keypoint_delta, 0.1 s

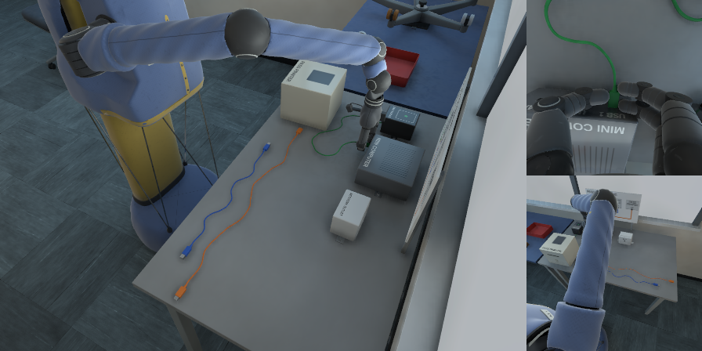R 357 932 1016, 1 100 -2, 43 1 90, 13, tips 0 -19 159, 15 14 159, -15 18 160. Base. Camera 976, -1 73 68, 100 1 0

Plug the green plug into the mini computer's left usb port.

R495483502493500486508500517t500492501i500510501m500507500 B500500500
